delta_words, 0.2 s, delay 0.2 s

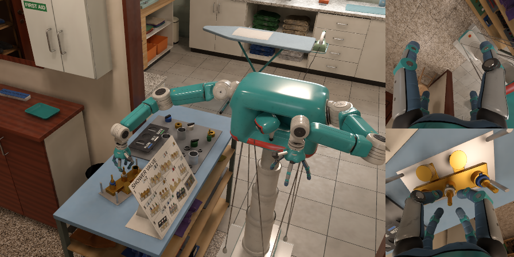R -325 1230 1491, 0 100 0, -98 0 21, 39, tips 0 -26 123, 26 0 123, 0 26 123, -26 0 123. L 408 957 1144, 0 100 0, -92 0 40, 126, tips 0 73 123, 73 0 123, 0 -73 123, -73 0 123. Base. Camera 1348, 1 55 83, 100 -2 0

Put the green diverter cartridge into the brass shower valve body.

R right 1 up 24 cw 10 open 1t500500500i500500500m500500500r500500500 L right 0 B500500500
